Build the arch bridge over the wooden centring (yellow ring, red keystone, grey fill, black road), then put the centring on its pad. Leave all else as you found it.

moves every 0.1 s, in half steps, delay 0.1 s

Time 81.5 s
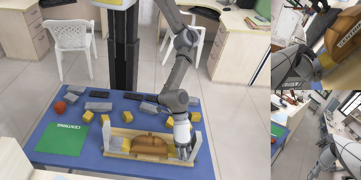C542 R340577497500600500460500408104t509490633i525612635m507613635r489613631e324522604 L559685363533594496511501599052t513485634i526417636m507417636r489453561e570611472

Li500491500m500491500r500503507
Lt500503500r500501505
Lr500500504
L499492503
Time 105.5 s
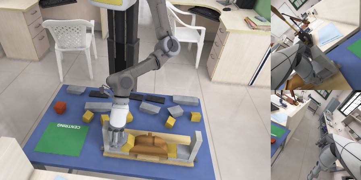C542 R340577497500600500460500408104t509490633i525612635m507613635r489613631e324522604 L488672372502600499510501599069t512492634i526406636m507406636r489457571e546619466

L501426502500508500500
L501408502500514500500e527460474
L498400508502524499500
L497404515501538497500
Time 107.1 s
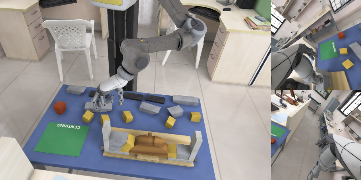C542 R340577497500600500460500408104t509490633i525612635m507613635r489613631e324522604 L480644391502600490597501525069t512492634i526406636m507406636r489457571e569593458

L490526535497556499500
L490530535498556501500
L488532536498556501500
L487532535498556501500
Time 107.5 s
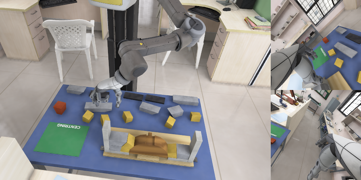C542 R340577497500600500460500408104t509490633i525612635m507613635r489613631e324522604 L477650398498599488599500483069t512492634i526406636m507406636r489457571e567592456

L489534534498554501500
L491540533498554501500
L491544530498556501500
L490548531498556501500
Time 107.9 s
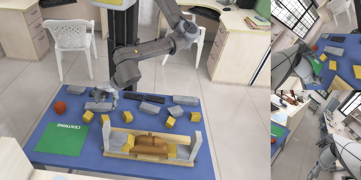C542 R340577497500600500460500408104t509490633i525612635m507613635r489613631e324522604 L474658405492599488584500445069t512492634i526406636m507406636r489457571e560595453

L491556530498554501500
L492564527497554502500
L494568522497548502500
L495568516498538501500
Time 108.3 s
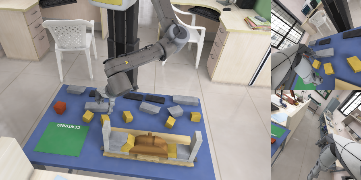C542 R340577497500600500460500408104t509490633i525612635m507613635r489613631e324522604 L472671411486599491554500416069t512492634i526406636m507406636r489457571e549600451

L499556510500526500500
L500538504500514500500
L503520501
hold
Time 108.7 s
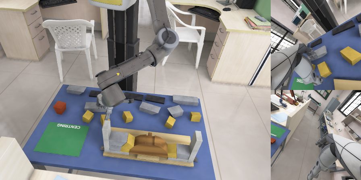C542 R340577497500600500460500408104t509490633i525612635m507613635r489613631e324522604 L471682413483598494536501407069t512492634i526406636m507406636r489457571e539604451

hold
hold
hold
L501506502t501496500i500502500m500504500
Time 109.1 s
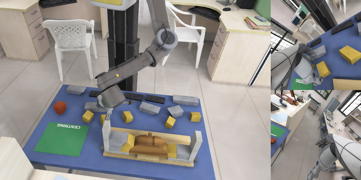C542 R340577497500600500460500408104t509490633i525612635m507613635r489613631e324522604 L471684413484598494535500406069t512492634i526406636m507406636r489457571e539604451

L501516502t501493500i500506500m500507500
L503530501t502490501i500509500m500510500
L503538501t502489501i500510500m500510500
L501532502t502490500i500511500m500511500
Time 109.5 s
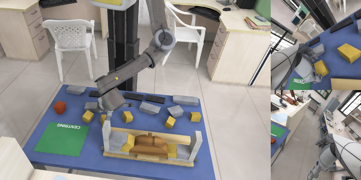C542 R340577497500600500460500408104t509490633i525612635m507613635r489613631e324522604 L471689413484598494535501406053t513484634i526414636m507415636r489457571e537606452

L501520502t501496500i500505500m500506500
L504510503t500500499m500502499
Lt501490498i499504499m500504498r500500499
Lt502481496i499508498m499508497r500500497
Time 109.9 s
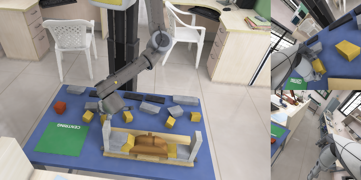C542 R340577497500600500460500408104t509490633i525612635m507613635r489613631e324522604 L471693413483598494535500406045t513481634i526420636m507420636r489457571e533607453

Lt502475494i499510498m499511497
Lt502476495i499510498r500500497
Lt502476495i499511498m500512497r500500497
L501496502t502476495r500500497
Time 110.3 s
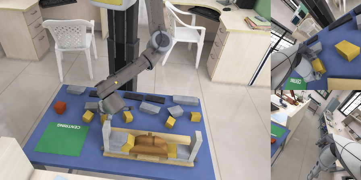C542 R340577497500600500460500408104t509490633i525612635m507613635r489613631e324522604 L471693413484598494535500406042t514479634i525420635m507420635r489457568e533608453

L501488502t502476495r500499497
L501474502t502477495r500499497
L503454501498496501500t502477495r500499497e527480492
L504436500498488501500t501477495r500499497e545474491
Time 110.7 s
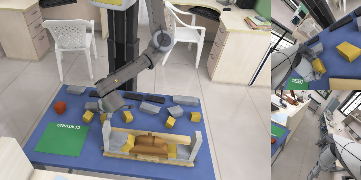C542 R340577497500600500460500408104t509490633i525612635m507613635r489613631e324522604 L471690413484598494536500407042t514479634i525420635m507420635r489456564e535607452

L518424495497472504500t501477495
L532422487498456505500t501477495r500499498
L546434477498446508500t501477495r500498499
L554450470496444509500t501477495
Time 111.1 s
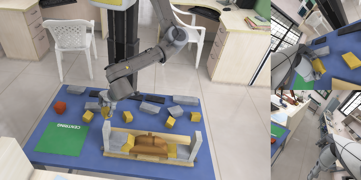C542 R340577497500600500460500408104t509490633i525612635m507613635r489613631e324522604 L475674410484598488557499418042t514479634i525420635m507420635r489455561e550602453

L558460468495444507500t501477495
L559466467494444506500t501477495
L560470464494444506500t501477495
L560472464493444504500t501477495
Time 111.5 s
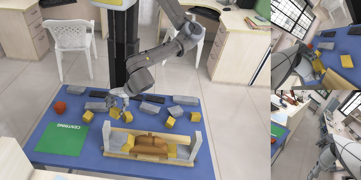C542 R340577497500600500460500408104t509490633i525612635m507613635r489613631e324522604 L487666403487597478586500449042t514479634i525420635m507420635r489453560e569598460

L561474466492444502500t501477495
L561476466492446502500t501477495
L560478464492446502500t501477495
L560478464491444500500t501477495
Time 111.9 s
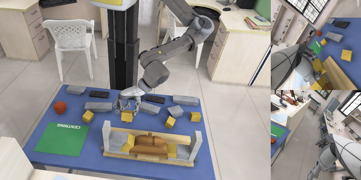C542 R340577497500600500460500408104t509490633i525612635m507613635r489613631e324522604 L499661395495595470599500483042t514479634i525420635m507420635r489453560e581595468

L560482464490444499500t501477495
L559484465492444498500t501477495
L558486464492444498500t501477495
L559488463491444496500t501477495
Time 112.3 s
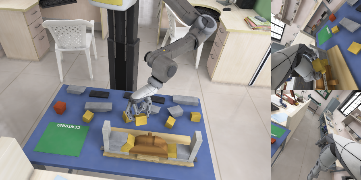C542 R340577497500600500460500408104t509490633i525612635m507613635r489613631e324523604 L514657386511594466596500529042t514479634i525420635m507420635r489453560e587596475

L559492463491442496500t501477495
L557494462493442495500t501477495
L557498462493442492500t501477495
L555502463493444492500t501477495
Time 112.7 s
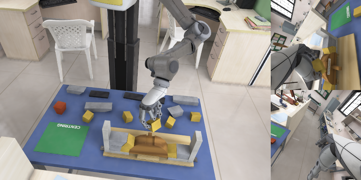C542 R340577497500600500460500408104t509490633i525612635m507613635r489613631e324523604 L527655377526592470575500566042t514479634i525420635m507420635r489453560e584605480

L553512464495444491500t501477495
L553520464495442491500t501477495
L548536467497442490500t501477495
L541550471497446490500t501477495
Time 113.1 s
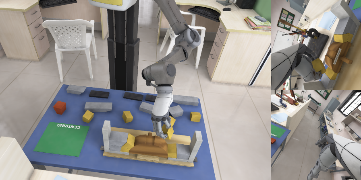C542 R340577497500600500460500408104t509490633i525612635m507613635r489613631e324523604 L539658369541589481542500591042t514479634i525420635m507420635r489453560e574614479

L527562478498458492500t501477495
L514564488499470494500t501477495
L503550498499482494500t501477495
L499532503t501477495
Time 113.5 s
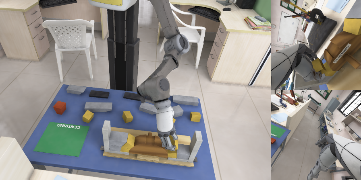C542 R340577497500600500460500408104t509490633i525612635m507613635r489613631e324523604 L545670365547588493516500599042t514479634i525420635m507420635r489453560e560620475

L497514504499498498500t500477495
Lt500477495
L499500503t500477495
Lt500477495
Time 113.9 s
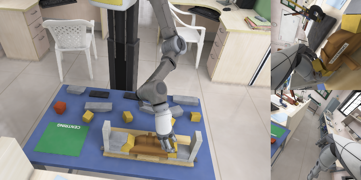C542 R340577497500600500460500408104t509490633i525612635m507613635r489613631e324522604 L544674366549587494512500599042t514479634i525420635m507420635r489453560e557622475

Lt500477495
Lt500477495
L499502503499500498500t500477495
L499510503498500497500t500477495
L498514501498500497500t500477495
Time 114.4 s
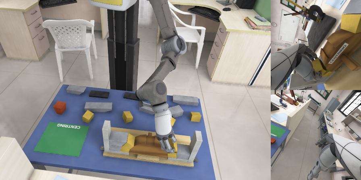C542 R340577497500600500460500408104t509490633i525612635m507613635r489613631e324522604 L544675366550587494513500599042t514479634i525420635m507420635r489453560e556622475

L498512501t500477495
L501506502499500498500t500477495
Lt500477495
L501498502t500477495
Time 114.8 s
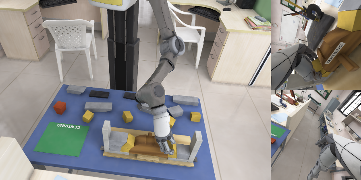C542 R340577497500600500460500408104t509490633i525612635m507613635r489613631e324522604 L544677365551586493513501599042t514479634i525420635m507420635r489453560e555623475

Lt500477495
Lt500477495
Lt500488498i500506499m500506498
Lt500499500i500501500m500501500
Lt500501500i500499500m500499500
hold
Lt500500499i500499500m500499500
Li500499500m500499500
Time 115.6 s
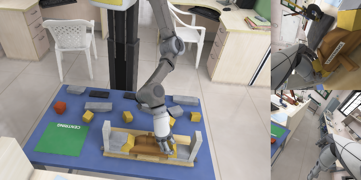C542 R340577497500600500460500408104t509490633i525612635m507613635r489613631e324522604 L544677365552585493513501599046t513481634i526419635m507419636r489453560e555623475

Lt499504500i500495500m500495500
Lt499508500i500492500m500492500r500502505
Lt498510500i500490500m500490500r500501505
Li500493500m500492500r500501506
Li500496500r500501505
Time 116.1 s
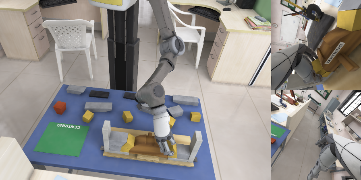C542 R340577497500600500460500408104t509490633i525612635m507613635r489613631e324522604 L544677365552585493513501599061t512488634i526411636m507411636r489455564e555623475

Lr500501505
Lr500502504
Lr500501502
L501494502
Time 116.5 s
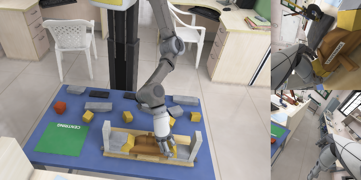C542 R340577497500600500460500408104t509490633i525612635m507613635r489613631e324523604 L544677365552585493513501599069t512492634i526407636m507406636r489456570e555623475

L501484502
L502466503
L503446505499498503500
L509440525501492506500
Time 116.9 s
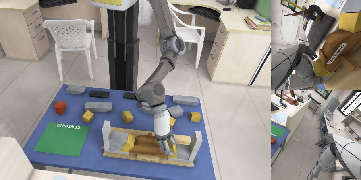C542 R340577497500600500460500408104t509490633i525612635m507613635r489613631e324523604 L544674365552585493513501599069t512492634i526407636m507406636r489457571e556623475

L521450559502484512500
L531466588502480515500
L536480601502478515500
L538492605502478515500e542518575
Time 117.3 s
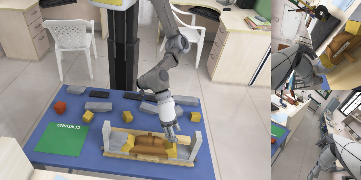C542 R340577497500600500460500408104t509490633i525612635m507613635r489613631e324522604 L547664376545589497503501600069t512492634i526407636m507406636r489457571e564624482

L538500605502478515500
L537504603501478513500
L535510604499480514500
L536516606499480514500
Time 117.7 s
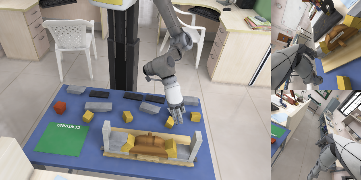C542 R340577497500600500460500408104t509490633i525612635m507613635r489613631e324522604 L554663399534594503488501599069t512492634i526407636m507406636r489457571e572628501

L535524604499478514500
L533540596499478514500e508514596
L530558586499480514500
L524568564499484510500
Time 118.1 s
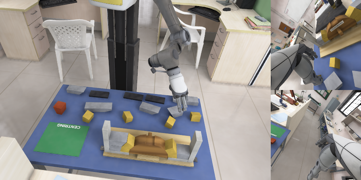C542 R340577497500600500460500408104t509490633i525612635m507613635r489613631e324523604 L561669420523597506473501596069t512492634i526407636m507406636r489457571e575632523

L514570542499490507500
L507558521500494504500
L502540508
L502522503
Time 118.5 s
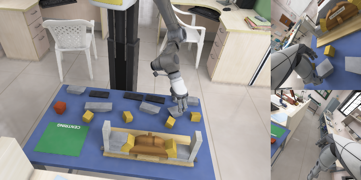C542 R340577497500600500460500408104t509490633i525612635m507613635r489613631e324523604 L564682430516598507465500594069t512492634i526407636m507406636r489457571e572635535

hold
L501500502498500501500
hold
hold
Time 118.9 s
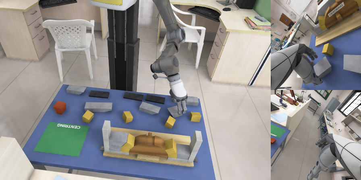C542 R340577497500600500460500408104t509490633i525612635m507613635r489613631e324523604 L564685430516598506464500593069t512492634i526407636m507406636r489457571e571635536

L503506501t501495501i500503500m499504500
L503514501t501492501i500507500m499507500
L501526502t502490500i500510500m500510500
L501532502t502490500i500510500m500510500
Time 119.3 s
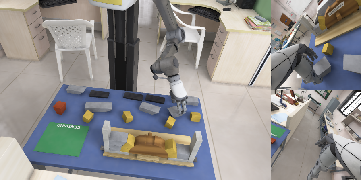C542 R340577497500600500460500408104t509490633i525612635m507613635r489613631e324523604 L564687430516599506464500593062t512488634i526410636m507410636r489457571e571635536

L501528502t502491500i500510500m500511500
L501518502t501493500i500505500m500506500
L501510502t500498499i500502499m500502499
Lt501488498i499505499m500505498r500500498
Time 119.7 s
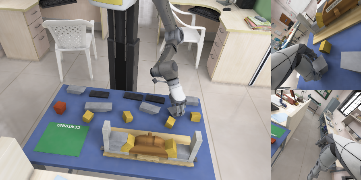C542 R340577497500600500460500408104t509490633i525612635m507613635r489613631e324523604 L564692430516599506464500593044t513480635i526420636m507420636r489457571e569636536

Lt501479495i499509498m500509496r500500497
L503500501t502477495i499510498m500510497r500500497
Lt502476495i499512498m500512497r500500497
Lt502477495r500500497
Lt502477495r500500497
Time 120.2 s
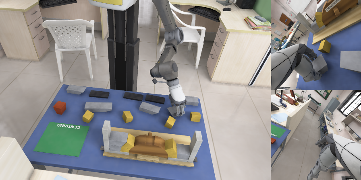C542 R340577497500600500460500408104t509490633i525612635m507613635r489613631e324523604 L564693430516599506464500593042t514479634i526421635m507420635r489457568e569637536

Lt502476495m499511497r500499497
Lt502476495r500499497
L503502501t502476495r500499497
Lt502476495
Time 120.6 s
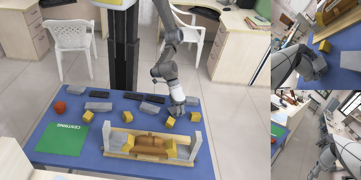C542 R340577497500600500460500408104t509490633i525612635m507613635r489613631e324523604 L564693430516599506464500593042t514479634i526421635m507421635r489456563e569637536

Lt502476495r500499498
Lt502476495
Lt502476495r500498499
L501496502t502476495
L501486502t502476494
L500466500t502477495e513492495
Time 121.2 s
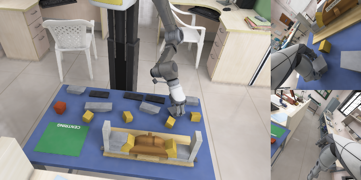C542 R340577497500600500460500408104t509490633i525612635m507613635r489613631e324523604 L564693430516599506464500593042t514479634i526421635m507420635r489453560e569637536

L500442500t502477495e521488493
L498424488500504500500t502477495e525484479
L494414464500510500500t502477495
L489420435500516500500t502477495
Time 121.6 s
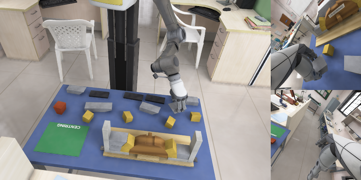C542 R340577497500600500460500408104t509490633i525612635m507613635r489613631e324523604 L564682429516599506465500594042t514479634i526421635m507420635r489453560e573634535

L485434415500518500500t502477495
L482446402500518500500t502477495
L481454401500518500500t502477495
L481460401498520501500t502477495
